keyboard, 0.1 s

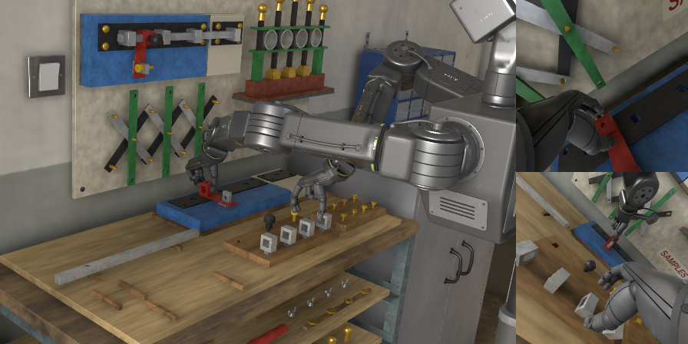R 163 542 1451, -1 100 1, -76 -1 64, 52, tips 12 7 104, 20 71 105, 6 71 105, -8 34 56, -17 33 50. L -84 556 1619, 15 97 19, 76 1 -66, 25, tips 12 -18 104, 20 -56 105, 6 -56 106, -9 -36 47, -18 -35 43. Base. Camera 636, 3 30 95, 100 -9 0

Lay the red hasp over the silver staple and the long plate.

R> f7 x9 thumb 0 2 0 index 0 -3 0 middle 0 -2 0 L> x14 thumb -1 10 2 index 1 -4 1 middle 1 -5 2
